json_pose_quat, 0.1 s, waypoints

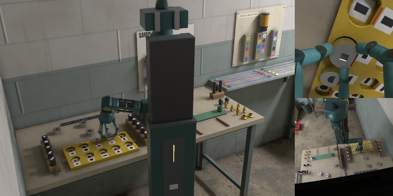R 146 303 49, -1 0 -100, -99 -13 1, 43, tips 0 -29 152, 27 15 152, -25 15 152. Base. Camera -1433 354 990, 89 -16 -42, -19 -98 -3
{"arm": {"position": [0.146, 0.303, 0.049], "rotation": [0.002, 0.752, -0.659, -0.002], "gripper": 0.043, "thumb": [0.000, -0.029, 0.152], "index": [0.027, 0.015, 0.152], "middle": [-0.025, 0.015, 0.152]}, "base": [0.000, 0.000, 0.000]}

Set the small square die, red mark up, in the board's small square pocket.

{"arm": {"position": [0.146, 0.303, 0.043], "rotation": [0.001, 0.752, -0.659, -0.003], "gripper": 0.028, "thumb": [0.000, -0.003, 0.140], "index": [-0.004, -0.005, 0.134], "middle": [0.006, -0.004, 0.134]}}
